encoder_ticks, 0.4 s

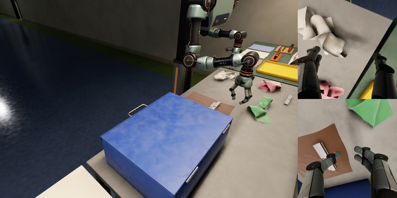R joints 2 12 107 13 -108 19, 425 -294 928, 2 -1 -100, 96 -27 2, 33, tips 0 -26 145, 12 25 146, -12 25 146. L joints -42 17 139 12 -96 -62, 197 266 918, 0 0 -100, -26 97 0, 126, tips 0 75 145, 12 -74 147, -12 -74 147. Torso joints 848. Base. Camera 599 -1258 1458, -56 63 -54, 75 66 0
2073,2190,3270,2192,817,2268,33,0,-26,145,12,25,146,-12,25,146,1567,2236,3634,2188,959,1339,126,0,75,145,12,-74,147,-12,-74,147,848,0,0,2048

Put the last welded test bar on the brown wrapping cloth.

2238,2140,3073,2133,847,2373,33,0,-26,145,12,24,146,-12,24,146,1567,2236,3634,2188,959,1339,126,0,75,145,12,-74,147,-12,-74,147,848,0,0,2048
